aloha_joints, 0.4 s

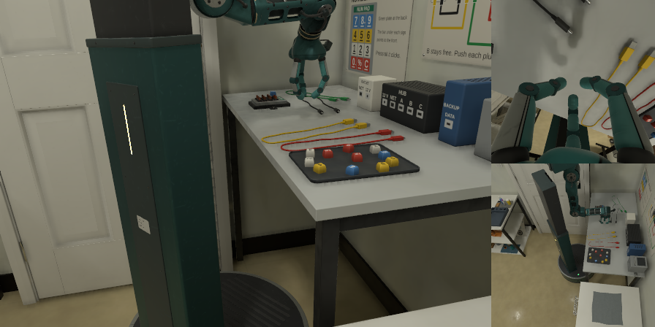R joints 30 -7 101 41 -90 96, 341 -66 80, 1 1 -100, -57 -82 -1, 27, tips 0 -21 153, 19 11 153, -19 11 153. Torso joints 837. Base. Camera -521 -652 269, 67 65 -36, 68 -73 -4
[0.524, -0.130, 1.760, 0.710, -1.567, 1.671, 0.18, 0.000, -0.021, 0.153, 0.019, 0.011, 0.153, -0.019, 0.011, 0.153, 0.837, 0.000, 0.000, 0.000]

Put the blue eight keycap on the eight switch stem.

[0.977, -0.067, 1.700, 0.687, -1.793, 1.403, 0.18, 0.000, -0.021, 0.153, 0.019, 0.010, 0.152, -0.019, 0.011, 0.152, 0.837, 0.000, 0.000, 0.000]
